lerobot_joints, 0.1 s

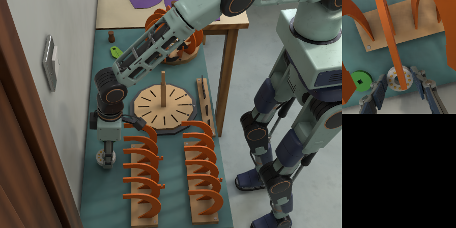R joints -22 68 -11 62 10 44 19, 676 172 847, 12 -2 -99, 13 99 -1, 53. Torso joints 440. Base. Camera 641 892 1848, -13 -63 -76, -98 19 1
{"j1.pos": -22.1, "j2.pos": 67.9, "j3.pos": -11.3, "j4.pos": 62.2, "j5.pos": 10.3, "j6.pos": 44.3, "j7.pos": 18.7, "grip.pos": 38, "t1.pos": 440.3, "forward.pos": 0.0, "left.pos": 0.0, "turn_left.pos": 0.0}

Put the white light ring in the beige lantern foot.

{"j1.pos": -22.4, "j2.pos": 62.5, "j3.pos": -11.8, "j4.pos": 64.2, "j5.pos": 9.7, "j6.pos": 48.0, "j7.pos": 18.7, "grip.pos": 31, "t1.pos": 440.3, "forward.pos": -0.3, "left.pos": 0.2, "turn_left.pos": 0.0}
